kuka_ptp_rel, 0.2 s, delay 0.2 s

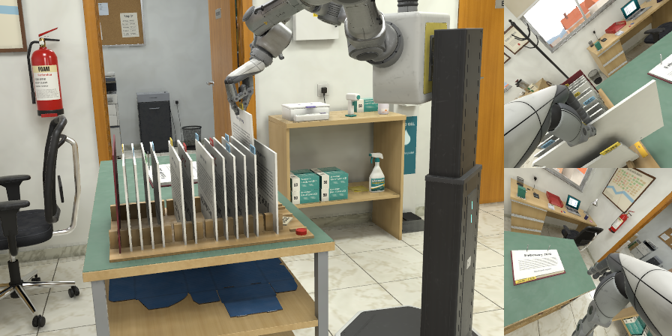R joints 101 32 -61 96 -111 99 -99, 559 77 1283, 0 0 -100, 100 0 0, 104, tips 9 -10 133, 25 112 135, 7 113 135, -11 113 131. L joints 75 130 -84 135 -114 65 -97, 350 528 1147, 0 0 -100, -65 -76 0, 0, tips 17 -44 134, 18 -58 135, 7 -48 68, -11 -46 61. Torso joints 830. Base. Camera -584 1764 1333, 57 -79 -23, -81 -58 -3

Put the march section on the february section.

R: PTP_REL {A1 0.01, A2 -0.09, A3 -0.03, A4 -0.11, A5 -0.03, A6 -0.01, A7 -0.03}
L: PTP_REL {A1 1.21, A2 -10.13, A3 3.31, A4 -2.44, A5 0.39, A6 7.39, A7 5.01}
